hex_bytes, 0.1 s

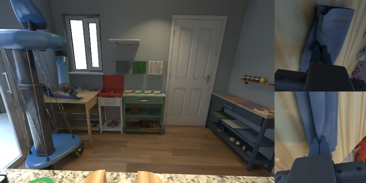R -865 531 1538, 7 79 61, 10 -61 78, 6. L -1277 531 1633, 8 79 61, 21 -61 76, 6. Base. Camera 1319, 1 26 96, 100 -2 0

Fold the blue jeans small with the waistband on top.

80080180081C803800EC97FE8047FB81C805809EC8800800800
